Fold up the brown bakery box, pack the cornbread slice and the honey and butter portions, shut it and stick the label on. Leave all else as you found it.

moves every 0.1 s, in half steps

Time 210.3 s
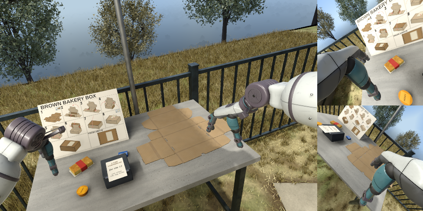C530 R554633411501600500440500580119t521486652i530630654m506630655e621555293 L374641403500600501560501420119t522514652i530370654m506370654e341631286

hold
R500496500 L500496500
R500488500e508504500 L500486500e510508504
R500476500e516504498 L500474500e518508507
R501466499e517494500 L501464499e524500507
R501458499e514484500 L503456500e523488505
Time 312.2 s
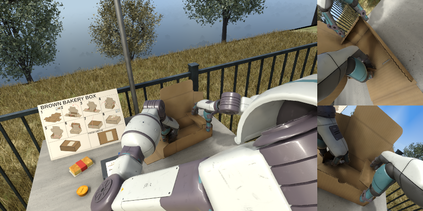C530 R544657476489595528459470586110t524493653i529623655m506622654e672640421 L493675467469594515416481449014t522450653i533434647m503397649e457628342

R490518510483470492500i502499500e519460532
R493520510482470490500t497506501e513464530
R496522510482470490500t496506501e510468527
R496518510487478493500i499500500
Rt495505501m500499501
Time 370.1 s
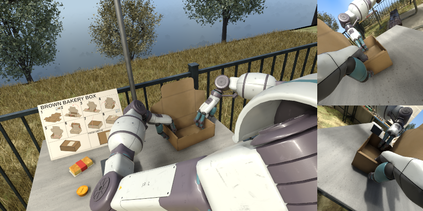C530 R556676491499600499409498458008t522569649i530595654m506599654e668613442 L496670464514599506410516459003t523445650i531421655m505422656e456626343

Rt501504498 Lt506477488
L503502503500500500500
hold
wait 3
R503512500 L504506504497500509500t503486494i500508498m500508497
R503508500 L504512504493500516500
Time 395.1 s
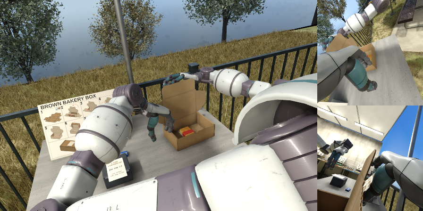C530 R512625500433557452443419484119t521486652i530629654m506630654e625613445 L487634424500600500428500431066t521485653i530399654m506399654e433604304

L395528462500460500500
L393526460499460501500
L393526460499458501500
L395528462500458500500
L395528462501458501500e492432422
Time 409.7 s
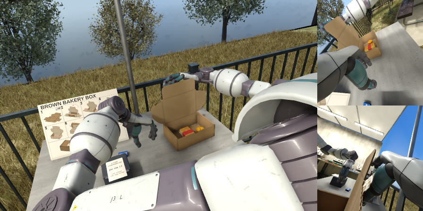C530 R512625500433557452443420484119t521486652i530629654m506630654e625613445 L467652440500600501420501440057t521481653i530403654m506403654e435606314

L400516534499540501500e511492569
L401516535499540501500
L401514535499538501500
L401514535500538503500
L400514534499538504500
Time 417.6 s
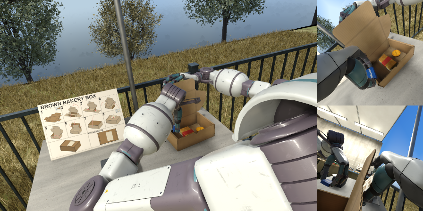C530 R512625500433557452443419484119t521486652i530629654m506630654e625613445 L508645455501600500516500401044t521476653i530411655m506411654e448620334

L519504558500460503500
L518514556500462503500
L516540546500470503500
L510570532500478503500
L504584516
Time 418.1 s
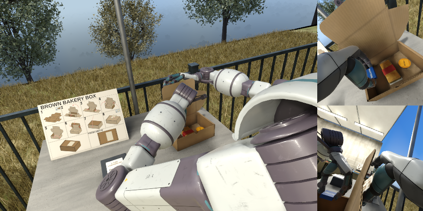C530 R512625500433557452443419484119t521486652i530629654m506630654e625613445 L511652466500600499541499409044t521476653i530411655m506411654e459626348

L501580504501496501500e513526484
L499576499e507520479
L497574497e507520479
L499562499
L500544500
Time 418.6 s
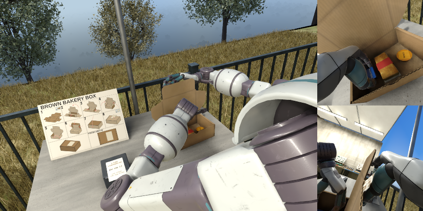C530 R512625500433557452443419484119t521486652i530629654m506630654e625613445 L511671466500600500542500409044t521476653i530411655m506411654e462632344

L500524500
hold
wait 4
Lt501497500i500502500m500501500
Lt500499500i500500501m500501500
Lt500501500i500499500m500499500
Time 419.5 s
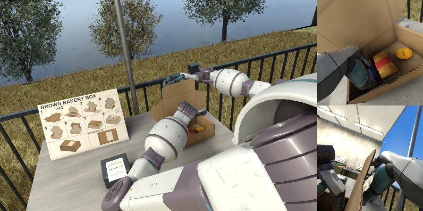C530 R512625500433557452443419484119t521486652i530629654m506630654e625613445 L511674466500600500542500409046t521477653i530410655m506410654e463633343

hold
Lt500501500i500499499m500498500
Lt500502500i500498500
Lt500506500i500495500m500495500
Lt500508500i500491500m500491500
Lt500507500i500491500m500491500
hold
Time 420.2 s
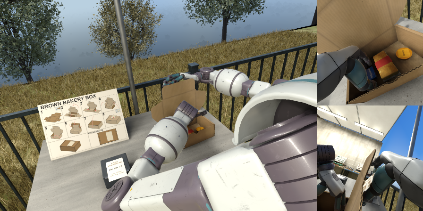C530 R512625500433557452443419484119t521486652i530629654m506630654e625613445 L511674466500600500542500409064t521485653i530400655m506400655e463634343

hold
hold
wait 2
L500490500
L500470500m500499500
L500444500
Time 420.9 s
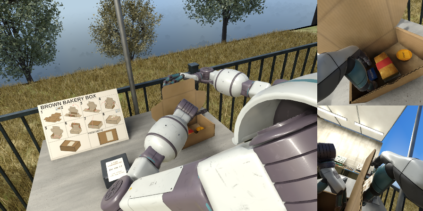C530 R512625500433557452443419484119t521486652i530629654m506630654e625613445 L511670466500600500542500409066t521485653i530399655m506399655e462633344

L501418499e486472520
L503402497e483464526
L503394497e485462530
L506416494500506506500
L510448496503516517500
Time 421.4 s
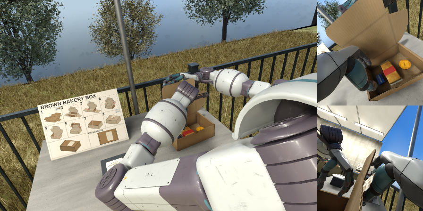C530 R512625500433557452443419484119t521486652i530629654m506630654e625613445 L512649465498600501541501409067t521486653i530399655m506398654e459625349

L514478494503524525500
L517488494505526530500
L517488494505526530500
L517488491506526528500
L517488491506526528500
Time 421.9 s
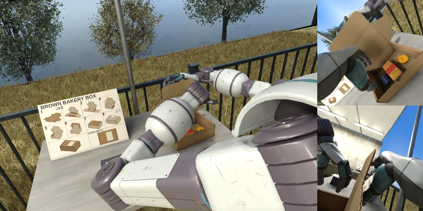C530 R512625500433557452443419484119t521486652i530629654m506630654e625613445 L515644464473596509516514402067t521486653i530399655m506398654e456621351

L515488493507526530500
L514490494506526531500e486476503
L514492494505526530500
L514490494506526528500
L514492494506526528500
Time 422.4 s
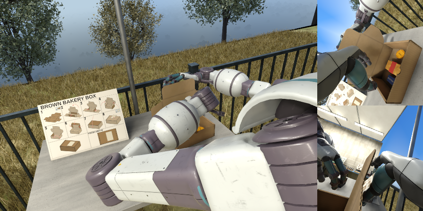C530 R512625500433557452443419484119t521486652i530629654m506630654e625613445 L518641463452585523489520403067t521486653i530399655m506398654e453616352

L513490498506526528500
L510490501506526528500
L511494503506526528500
L510494504506526528500e487478502
L510494510506526528500e487476504
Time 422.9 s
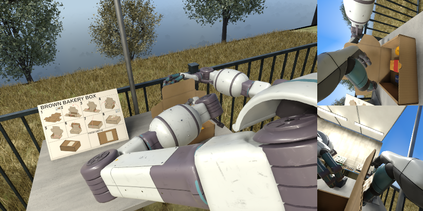C530 R512625500433557452443419484119t521486652i530629654m506630654e625613445 L520638464439568540462519409067t521486653i530399655m506398654e451611351

L507494513505526530500e487476502
L507496515506526531500e489478500
L504496518507526530500e487478499
L504500521506526528500
L503498523506526528500
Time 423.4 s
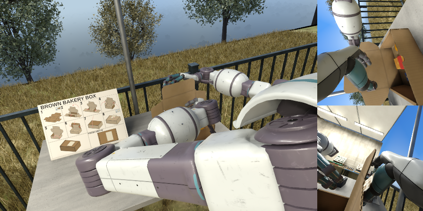C530 R512625500433557452443419484119t521486652i530629654m506630654e625613445 L522636469434550556441510420067t521486653i530399655m506398654e448606352

L505496524506528528500
L503498523506528528500
L503498523506526528500
L502498524506526528500
L502496524506526528500e487466504
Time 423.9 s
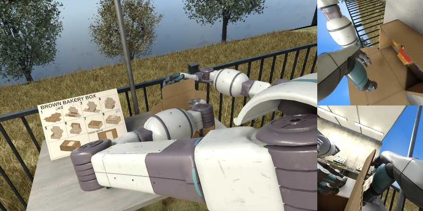C530 R512625500433557452443419484119t521486652i530629654m506630654e625613445 L523634476439528574422495438067t521486653i530399655m506398654e445601352

L500496525506528528500
L500496525505528530500
L500498525505526530500
L502498524506526528500
L500496525506526528500
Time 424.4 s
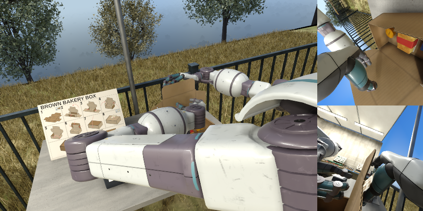C530 R512625500433557452443419484119t521486652i530629654m506630654e625613445 L524633483453509588413475456067t521486653i530399655m506398654e443593353

L500498520503522523500
L499496510502512513500
hold
L500498500
hold
